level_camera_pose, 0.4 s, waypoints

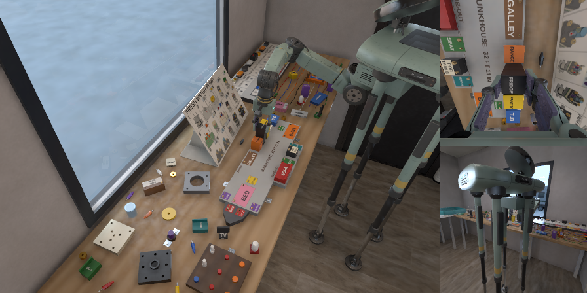R 183 902 1084, 0 100 0, -89 0 45, 41. Base. Camera 1814, 0 69 73, 100 0 0
R546725521500600500411500545041 B500500500

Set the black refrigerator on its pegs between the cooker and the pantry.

R546727521500600500411500545033
